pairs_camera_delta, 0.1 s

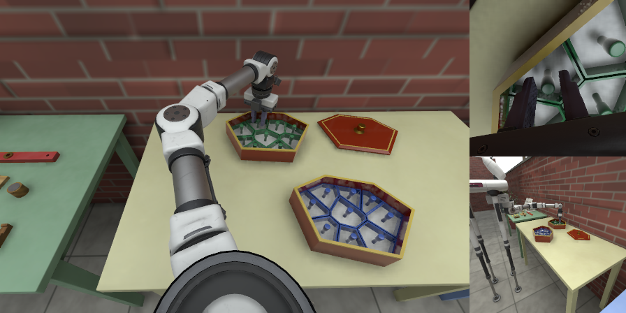R 91 -138 817, 0 65 76, 86 39 -34, 27. Base. Head 0 50. Camera 585, 0 -65 -76

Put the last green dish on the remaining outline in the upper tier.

position x=+0 y=-11 z=-14 rotation rx=+0.0 ry=+0.2 rz=+0.2 grip=-2 | base forward=+0 left=+0 turn_left=+0.0
